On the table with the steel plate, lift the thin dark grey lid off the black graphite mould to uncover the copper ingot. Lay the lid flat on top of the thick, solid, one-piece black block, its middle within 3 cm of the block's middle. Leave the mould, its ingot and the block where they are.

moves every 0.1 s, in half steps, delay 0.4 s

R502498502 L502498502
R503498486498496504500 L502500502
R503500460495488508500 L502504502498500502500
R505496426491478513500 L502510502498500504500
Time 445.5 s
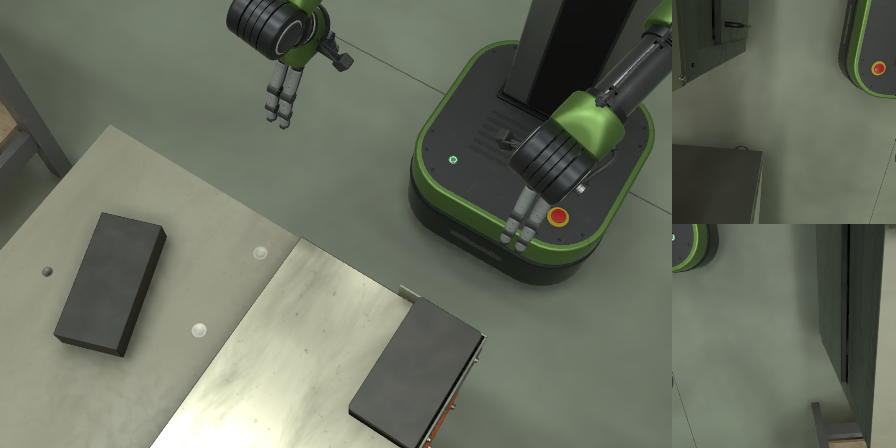C566 R482768429500600500445500416126t500425646i512574647m488574647e524681476 L564768379500600500555500584126t500575645i512426647m488426647e614681420

R507488398489468517500 L502514504496498504500
R514476379489460519500 L502516504496498506500
R521464371491454517500 L502516504496498506500
R527450371493452518500 L502516504496500506500
R532440376493452516500 L504516504496500506500
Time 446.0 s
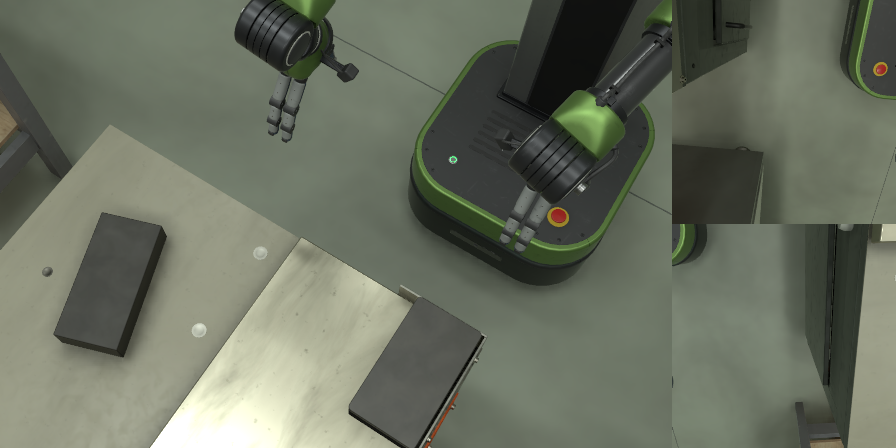C566 R482768422496600497452495412126t500425646i512574647m488574647e524680474 L564769380499600499555501584126t500575645i512426647m488426647e614682420

R538430380495454514500 L504516506496498506500
R542422385497454514500 L504514506496498506500
R546416389499454512500 L506512506498498506500
R547412395501454512500 L508510505497500508500
R549408399501454512500 L512508505499500508500
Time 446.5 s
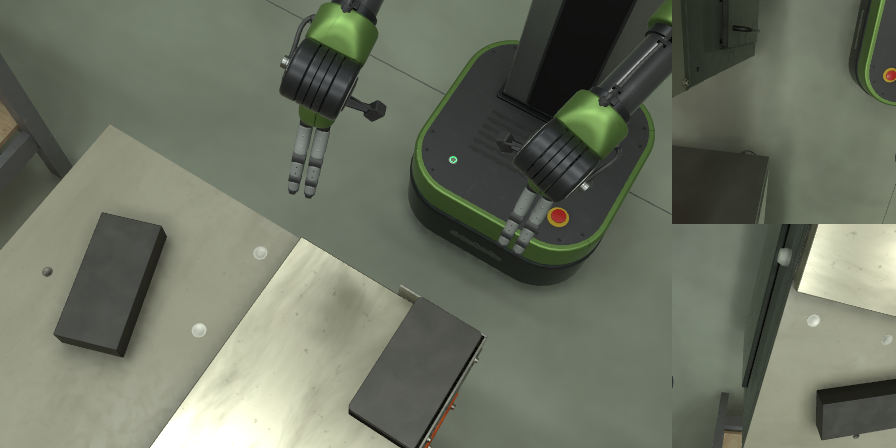C566 R486760396486598488483486402126t500425646i512574647m488574647e526674460 L564773380496600496554506584126t500575645i512426647m488426647e616682422

R551406403501454512500 L514504507499500508500
R552402405499454512500 L514498505
R554400409499454512500 L516494507502500506500
R556398414501454512500 L518492505502500506500
R558396416501456512500 L520492505502500506500
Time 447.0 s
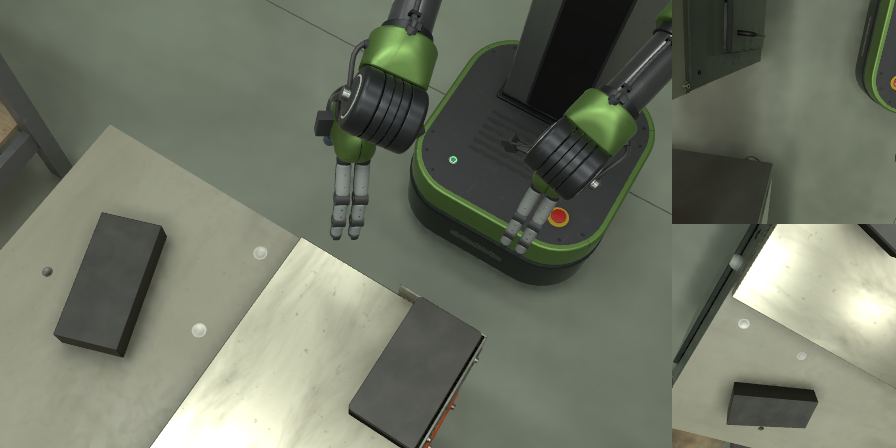C566 R495743373482597483517486402126t500425646i512574647m488574647e532666447 L565775381491599495553509585126t500575645i512426647m488426647e618684424

R558394420501456512500 L520492505502500506500
R557392422499456512500 L520494505500500506500
R557388428501456512500 L518496505500500506500
R559386432501456510500 L518500507498500506500
R558382438501458510500 L516500507498500506500
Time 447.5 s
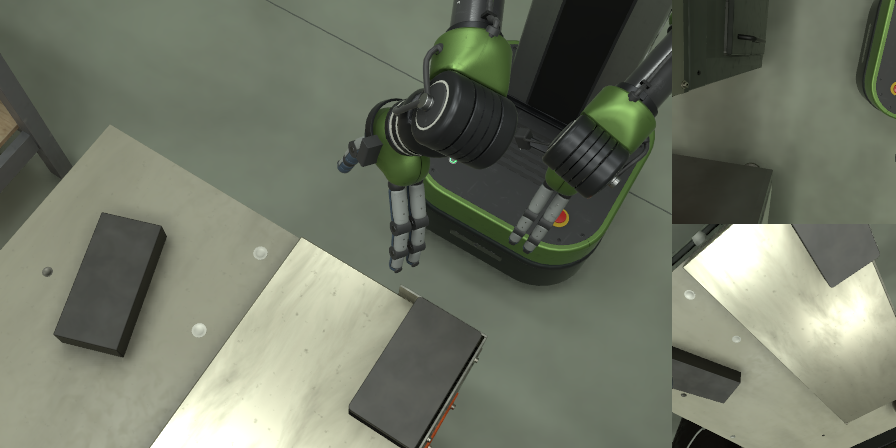C566 R506722354481595477548489413126t500425646i512574647m488574647e538658438 L569775382487599495552511585126t500575645i512426647m488426647e623686427

R556378442501460510500 L517502509498500506500
R551386453503464510500 L515500509
R542402465503470508500 L511498509
R528432478502480504500 L508496507
R515460489
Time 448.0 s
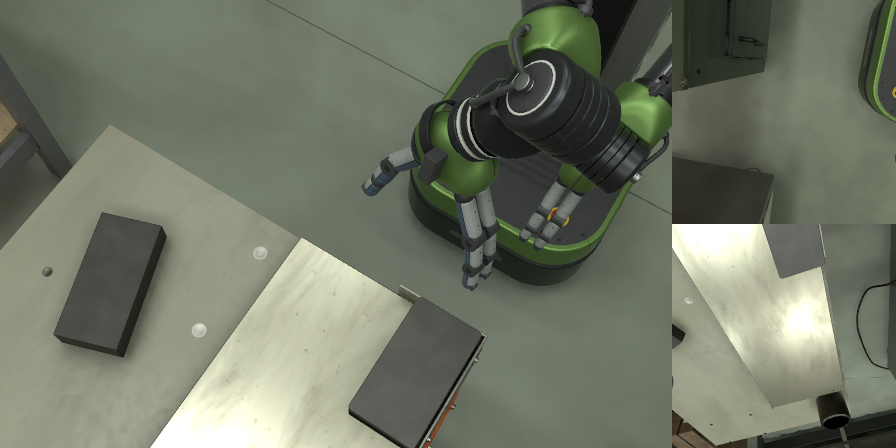C566 R518700339481594472573494432126t500425646i512574647m488574647e546649430 L572774382482598495552514584126t500575645i512426647m488426647e627687430

hold
hold
R500496504500500500500
hold
hold
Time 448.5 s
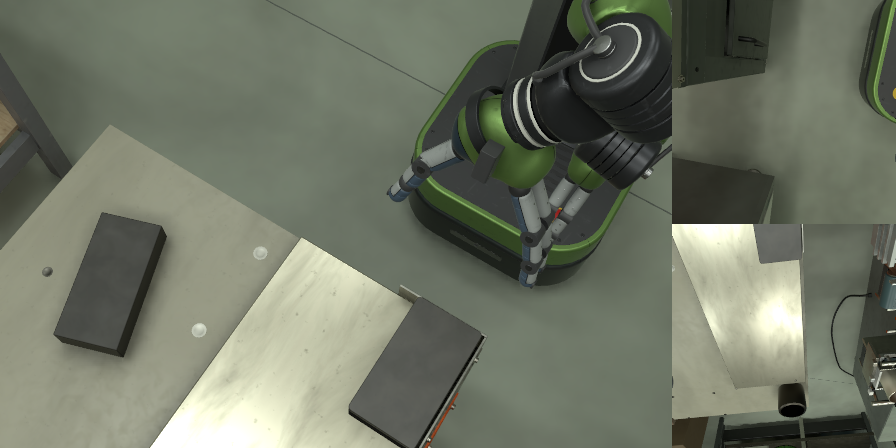C566 R525684333482594471583499445126t500425646i512574647m488574647e550642425 L574774383481598494551515584126t500575645i512426647m488426647e630688433

hold
R500498506 L500498504
R499496508 L500498506
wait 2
R500498506
hold
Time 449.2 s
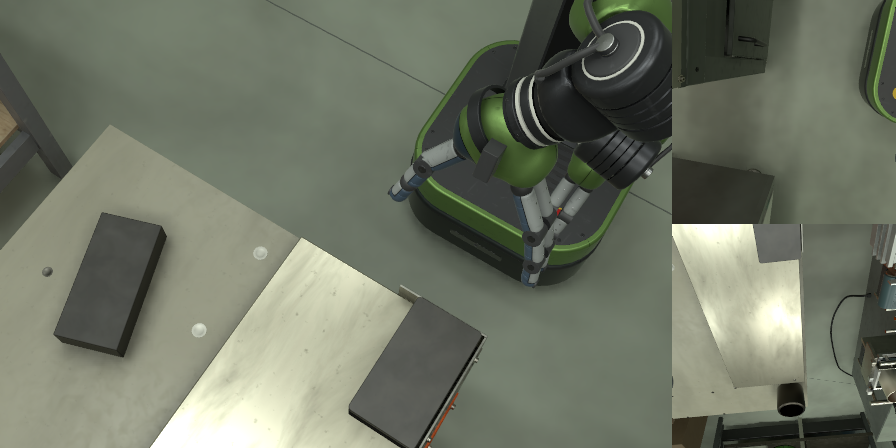C566 R525684332482594471583499445126t500425646i512574647m488574647e550642425 L574774383481598494551515584126t500575645i512426647m488426647e630688433

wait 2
R500502504 L500500502
R500506504e498504498 L500506502e498508498
R500514504e498512498 L500514502e498516498
R500524504e498522498 L500524502e500526498
R500532504e498530498 L500532502e498534498
R500540504e498538498 L500540502e498542498
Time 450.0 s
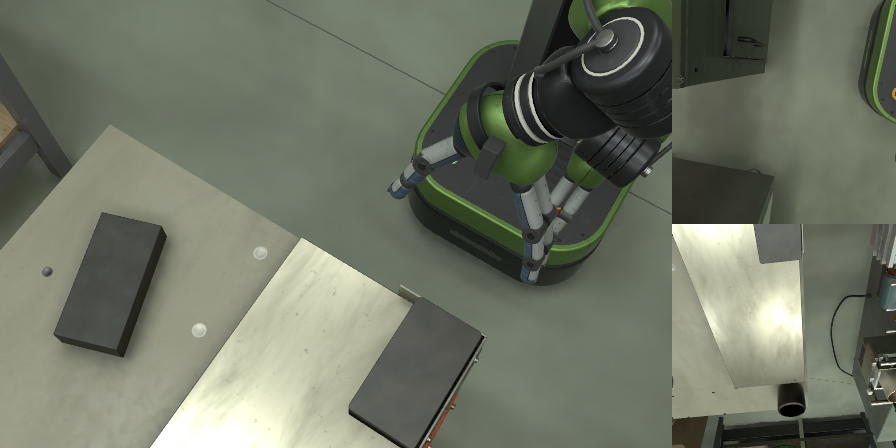C566 R525684333482594471583499445126t500425646i512574647m488574647e550643426 L574774384481598494551515584126t500575645i512426647m488426647e630688433

R500548504e498546498 L500548502e498548498
R500554504e498550498 L500556502e498552498
R500562504e498552498 L500562502e496554496
R500564504e498554498 L500564502e496554496
R500562504e498554498 L500562502e496556496
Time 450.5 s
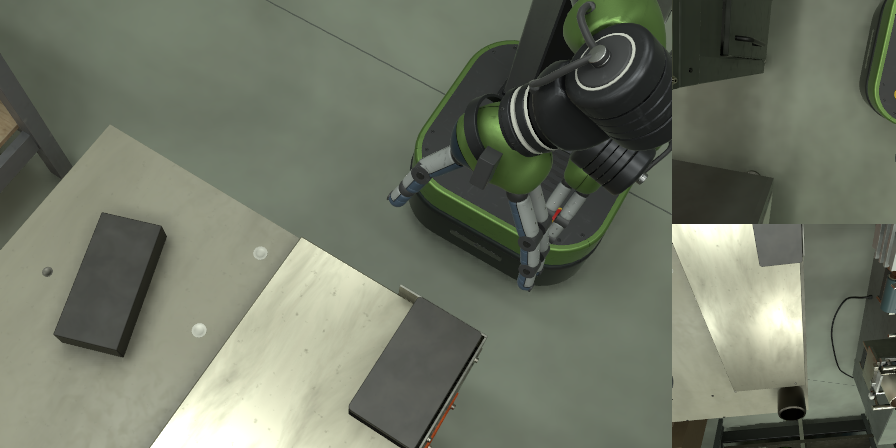C566 R525689333482594471583499445126t500425646i512574647m488574647e550648426 L574779384481598494551515584126t500575645i512426647m488426647e630694433

R500560504e498554498 L500560502e498556496
R500556504e498554498 L500556502e498556498
R500554504e498552498 L500554502e498556498
R500554504e498552498 L500554502e498556498
R498554504e498552498 L500556502e498556498
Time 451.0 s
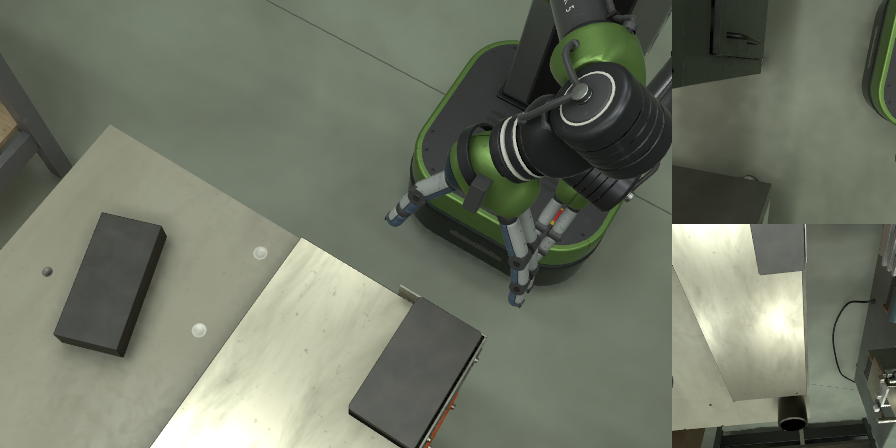C566 R525702333482594471583499445126t500425646i512574647m488574647e550659426 L574792384481598494551515584126t500575645i512426647m488426647e630705433

R498556504e498552498 L500558502e498556498
R500554504e498552498 L500554502e498556498
R500556502e500552498 L500556502e498556498
R500554502e500552498 L500554502e498556498
R500556504e500552498 L500556502e498556498
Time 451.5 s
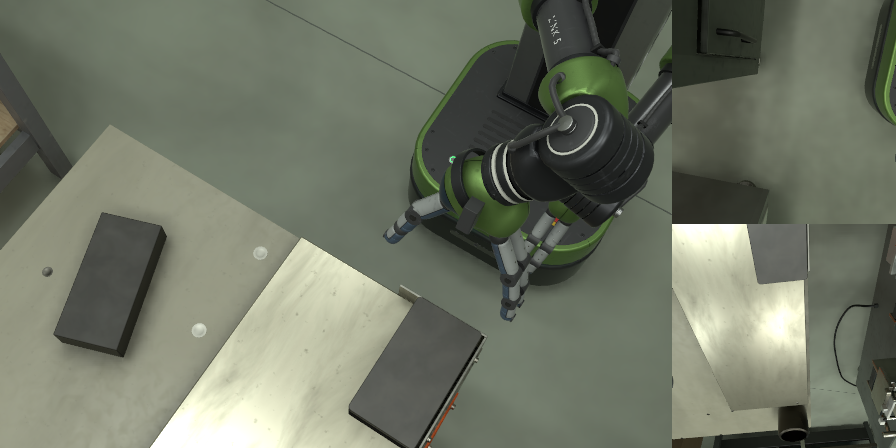C566 R525714333482594471583499445126t500425646i512574647m488574647e550671426 L574804384481598494551515584126t500575645i512426647m488426647e630716433

R500552504e500552498 L500554502e498556498
R500552504e500552498 L500554502e498556498
R500554504e500554498 L500556502e498556498
R500554504e500554498 L500554502e498556498
R500558504e500554498 L500556502e498556498
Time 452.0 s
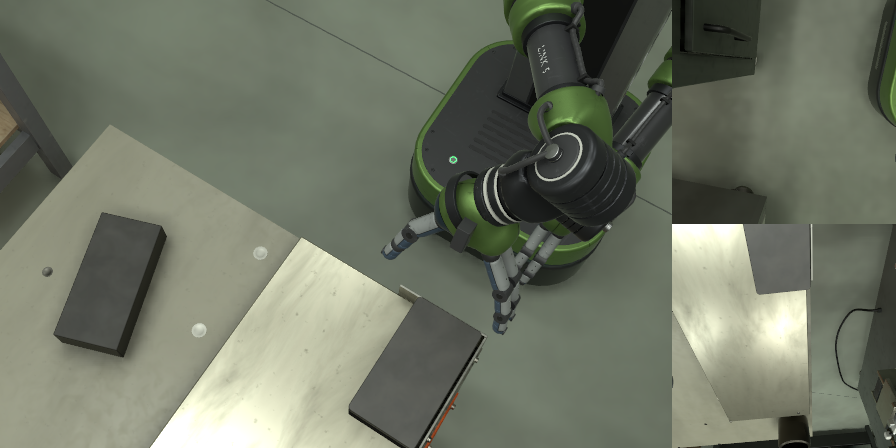C566 R525725333482594471583499445126t500425646i512574647m488574647e550683426 L574816384481598494551515584126t500575645i512426647m488426647e630728433

R500556504e500552498 L500554502e498556498
R500554502e500552498 L500554502e498556498
R500554502e500552498 L500556502e498556498
R500556502e500554498 L500558502e498556498
R500558504e500554498 L500558502e498556498
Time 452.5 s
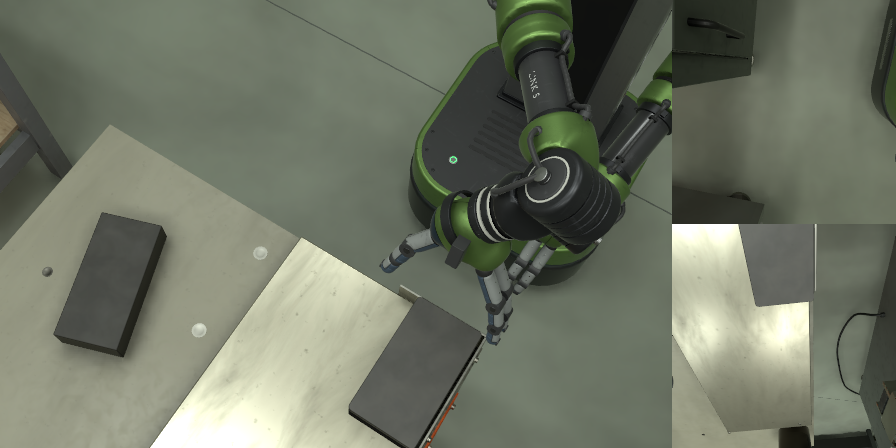C566 R525737333482594471583499445126t500425646i512574647m488574647e550694426 L574827384481598494551515584126t500575645i512426647m488426647e630740433

R500554504e500554498 L500554502e498556498
R500554504e500554498 L500554502e498556498
R500552504e500554498 L500554502e498556498
R500554504e500554498 L500554502e498556498
R500556502e498552498 L500556502e498556498
